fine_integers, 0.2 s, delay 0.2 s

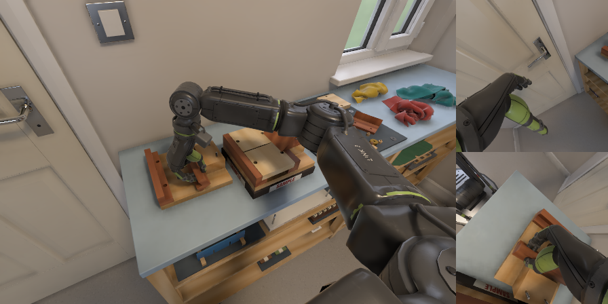R 482 -133 65, 0 -45 -89, 1 89 -45, 17, tips 15 30 125, 23 62 126, 7 62 126, -10 40 66, -22 39 60. L 480 329 317, 0 0 -100, -100 0 0, 96, tips 15 12 123, 21 -106 124, 4 -106 125, -13 -107 122, -28 -104 102. Base. Camera 96 -36 513, 65 -33 -69, -45 -89 0
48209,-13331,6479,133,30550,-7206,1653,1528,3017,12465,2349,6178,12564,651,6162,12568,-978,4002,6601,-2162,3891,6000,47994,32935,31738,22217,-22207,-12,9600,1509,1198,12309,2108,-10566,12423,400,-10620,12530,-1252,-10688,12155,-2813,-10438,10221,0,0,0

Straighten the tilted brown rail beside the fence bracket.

48214,-13341,6473,134,30549,-7211,0,1724,5212,11690,2252,5171,12235,545,5218,12139,-978,4002,6351,-2062,3891,5800,47995,32919,31741,22217,-22208,-19,9600,1509,1197,12310,2108,-10566,12423,400,-10620,12530,-1252,-10689,12155,-2813,-10439,10221,-1,-12,2
